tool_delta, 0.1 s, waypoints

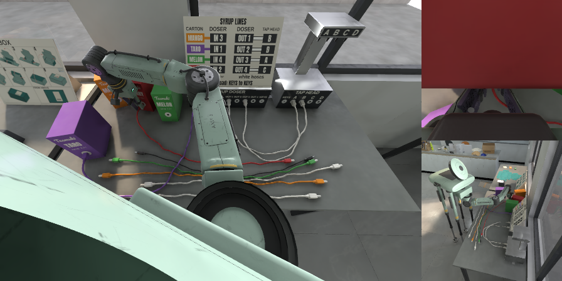R -353 484 520, 5 97 22, 98 0 -20, 15. Base. Head 24 57. Camera 548, 0 84 55, 100 0 0

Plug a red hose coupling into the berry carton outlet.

R499501500500500500510 B500500500 E501499
